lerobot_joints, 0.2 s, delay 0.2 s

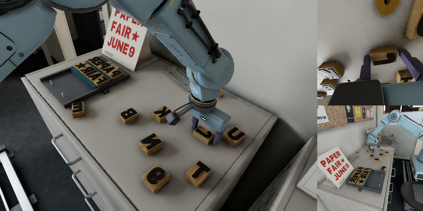R joints 7 52 -3 85 -10 50 -25, 647 -88 21, 0 0 -100, 2 -100 0, 61. Torso joints 411. Base. Camera 305 -266 434, 53 52 -67, 71 -70 2
{"j1.pos": 6.7, "j2.pos": 51.9, "j3.pos": -2.9, "j4.pos": 85.0, "j5.pos": -10.0, "j6.pos": 50.1, "j7.pos": -25.1, "grip.pos": 85, "t1.pos": 410.9, "forward.pos": 0.0, "left.pos": 0.0, "turn_left.pos": 0.0}

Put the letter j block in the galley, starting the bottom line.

{"j1.pos": 7.0, "j2.pos": 52.4, "j3.pos": -2.8, "j4.pos": 84.8, "j5.pos": -10.0, "j6.pos": 49.9, "j7.pos": -25.2, "grip.pos": 85, "t1.pos": 410.9, "forward.pos": 0.0, "left.pos": 0.2, "turn_left.pos": 0.0}
